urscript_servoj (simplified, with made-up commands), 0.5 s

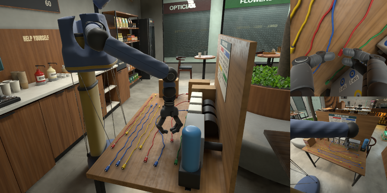R joints 77 74 -107 79 -61 -2 79, 628 -792 56, -1 -6 -100, 95 30 -3, 19, tips 0 -21 159, 15 20 160, -15 20 160. Torso joints 917. Base. Camera 543 -1743 637, -5 94 -34, 100 4 -5
servoj([1.3399, 1.2857, -1.8597, 1.3785, -1.0686, -0.0373, 1.3764])
rq_move(224)
set_thumb([0.000, -0.021, 0.159])
set_index([0.015, 0.020, 0.160])
set_middle([-0.015, 0.020, 0.160])
set_torso([0.917])
set_base([0.000, 0.000, 0.0000])

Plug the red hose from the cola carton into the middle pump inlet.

servoj([1.3177, 1.2575, -1.8600, 1.3377, -1.0431, -0.0321, 1.3686])
rq_move(223)
set_middle([-0.015, 0.021, 0.160])
